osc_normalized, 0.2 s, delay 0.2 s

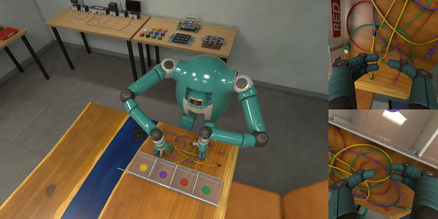R 435 -114 792, -8 17 -98, 40 -90 -18, 28, tips 0 -23 129, 12 22 131, -12 22 131. L 368 107 821, 1 0 -100, -97 -25 -1, 17, tips 0 18 129, 12 -16 131, -12 -16 131. Base. Camera 1056 182 2017, -60 -28 -75, -37 93 -4

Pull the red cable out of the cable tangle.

[0.000, 0.000, 0.000, 0.000, 0.000, 0.000, 0.56, 0.000, 0.000, 0.000, 0.000, 0.000, 0.000, 0.000, 0.000, 0.000, -0.002, -0.005, 0.001, 0.001, 0.000, -0.013, 0.73, 0.000, 0.000, 0.000, 0.000, 0.000, 0.000, 0.000, 0.000, 0.000, 0.000, 0.000, 0.000]
